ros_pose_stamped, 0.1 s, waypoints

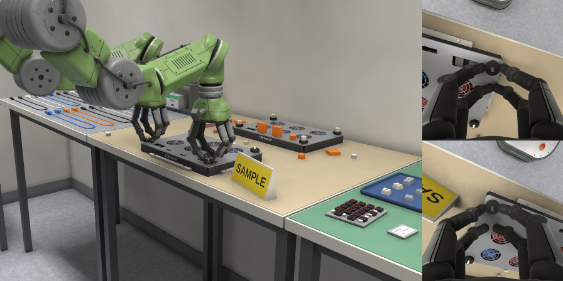R 475 -126 47, 4 2 -100, -38 92 0, 18, tips 18 -18 147, 18 16 145, -18 7 143, -18 -14 144. L 479 140 42, 3 1 -100, -25 97 1, 20, tips 18 17 146, 18 -18 146, -18 -4 142, -18 7 143. Base. Camera -273 -943 382, 65 71 -26, 74 -67 1
right_pose: {position: {x: 0.4751, y: -0.1259, z: 0.0470}, orientation: {x: -0.195, y: 0.981, z: 0.005, w: 0.023}}
right_gripper: {position: 0.0185}
right_thumb: {thumb_x: 0.0180, thumb_y: -0.0180, thumb_z: 0.1466}
right_index: {index_x: 0.0184, index_y: 0.0165, index_z: 0.1450}
right_middle: {middle_x: -0.0184, middle_y: 0.0068, middle_z: 0.1427}
right_ring: {ring_x: -0.0184, ring_y: -0.0144, ring_z: 0.1437}
left_pose: {position: {x: 0.4793, y: 0.1402, z: 0.0418}, orientation: {x: -0.124, y: 0.992, z: 0.005, w: 0.014}}
left_gripper: {position: 0.0198}
left_thumb: {thumb_x: 0.0185, thumb_y: 0.0173, thumb_z: 0.1462}
left_index: {index_x: 0.0184, index_y: -0.0185, index_z: 0.1459}
left_middle: {middle_x: -0.0184, middle_y: -0.0044, middle_z: 0.1422}
left_ring: {ring_x: -0.0184, ring_y: 0.0073, ring_z: 0.1426}
base: {forward: 0.0000, left: 0.0000, turn_left: 0.000}

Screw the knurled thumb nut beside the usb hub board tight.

right_pose: {position: {x: 0.4742, y: -0.1382, z: 0.0439}, orientation: {x: 0.168, y: 0.986, z: -0.001, w: 0.011}}
right_gripper: {position: 0.0041}
right_thumb: {thumb_x: 0.0182, thumb_y: -0.0123, thumb_z: 0.1444}
right_index: {index_x: 0.0184, index_y: 0.0130, index_z: 0.1438}
right_middle: {middle_x: -0.0184, middle_y: 0.0106, middle_z: 0.1437}
right_ring: {ring_x: -0.0184, ring_y: -0.0182, ring_z: 0.1444}
left_pose: {position: {x: 0.4775, y: 0.1279, z: 0.0422}, orientation: {x: 0.239, y: 0.971, z: 0.000, w: 0.014}}
left_gripper: {position: 0.0053}
left_thumb: {thumb_x: 0.0183, thumb_y: 0.0035, thumb_z: 0.1408}
left_index: {index_x: 0.0184, index_y: 0.0007, index_z: 0.1383}
left_middle: {middle_x: -0.0184, middle_y: 0.0034, middle_z: 0.1386}
left_ring: {ring_x: -0.0184, ring_y: -0.0007, ring_z: 0.1389}
base: {forward: 0.0001, left: 0.0000, turn_left: 0.000}
